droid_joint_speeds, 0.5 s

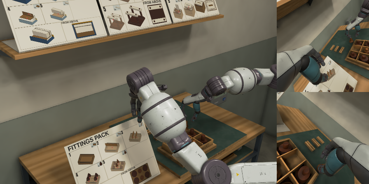R joints 142 12 -92 92 -110 72 -115, 778 213 141, 4 1 -100, 94 34 4, 27, tips 22 34 153, 30 81 155, 6 82 154. L joints 131 66 -49 67 91 -101 -26, 733 629 322, 0 0 -100, -87 50 0, 32, tips 22 -32 154, 30 -84 155, 6 -84 154. Torso joints 285. Base. Camera -192 1451 1026, 68 -60 -43, -65 -76 3

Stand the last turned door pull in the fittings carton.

[-0.04, 0.06, -0.05, -0.06, -0.01, -0.10, -0.10, 0.78, 0.000, 0.000, 0.000, 0.000, 0.000, 0.000, 0.000, 0.000, 0.000, 0.00, 0.00, 0.00, 0.00, 0.00, 0.00, 0.00, 0.73, 0.000, 0.000, 0.000, 0.000, 0.000, 0.000, 0.000, 0.000, 0.000, 0.001, 0.000, 0.000, 0.000]
